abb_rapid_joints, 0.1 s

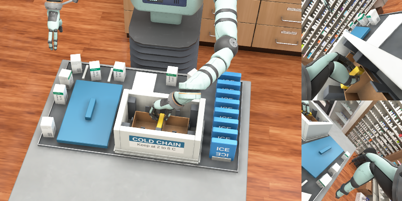R joints 6 101 19 123 111 -84 64, 412 -372 258, 0 0 -100, 100 0 0, 81, tips 13 -10 103, 18 89 104, 3 90 105. L joints 74 24 -39 48 117 -95 -36, 606 60 99, 4 -1 -100, 2 100 -1, 19, tips 12 -23 105, 17 -54 106, 4 -55 106. Torso joints 276. Base. Camera 1768 199 1579, -64 -10 -76, -15 99 0
T_ROB_R: MoveAbsJ [5.5,100.7,19.1,122.8,110.7,-83.8,64.1], vmax, fine, tool0;
T_ROB_R: g_MoveTo 80.6;
T_ROB_R: Set_thumb [12.6,-10.3,103.3];
T_ROB_R: Set_index [17.8,89.0,104.3];
T_ROB_R: Set_middle [3.4,89.6,105.3];
T_ROB_L: MoveAbsJ [74.5,24.5,-39.0,47.7,117.4,-95.4,-35.6], vmax, fine, tool0;
T_ROB_L: g_MoveTo 19.2;
T_ROB_L: Set_thumb [11.7,-23.0,104.5];
T_ROB_L: Set_index [17.5,-54.3,105.6];
T_ROB_L: Set_middle [3.9,-55.2,105.5];
Set_torso [276.5];
Set_base [0.0,0.0,0.0];

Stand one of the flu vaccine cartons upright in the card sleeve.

T_ROB_R: MoveAbsJ [5.5,100.7,19.1,122.8,110.7,-83.9,64.1], vmax, fine, tool0;
T_ROB_L: MoveAbsJ [74.5,24.5,-38.9,47.8,117.4,-95.4,-35.6], vmax, fine, tool0;
T_ROB_L: g_MoveTo 23.9;
T_ROB_L: Set_thumb [11.7,-20.3,104.5];
T_ROB_L: Set_index [17.5,-58.1,105.6];
T_ROB_L: Set_middle [3.9,-57.2,105.5];
Set_base [0.1,-0.2,0.0];
